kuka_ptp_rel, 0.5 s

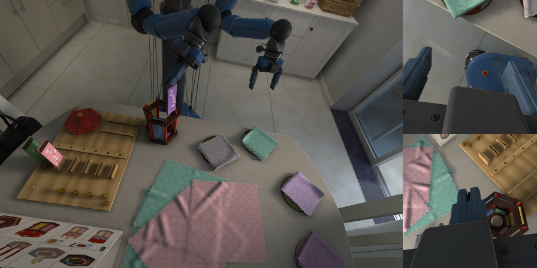R joints -44 7 112 -53 -109 67, 469 -74 352, 52 -55 -65, -72 -69 0, 4. L joints 29 -14 126 7 -99 -27, 365 340 243, 26 0 -97, 0 -100 0, 94. Torso joints 816. Base. Camera 965 -120 768, -55 22 -81, 16 98 15

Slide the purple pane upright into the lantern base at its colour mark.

R: PTP_REL {A1 -0.23, A2 -0.27, A3 -0.84, A4 -0.02, A5 0.46, A6 1.14}
R: GRIP(0.0)
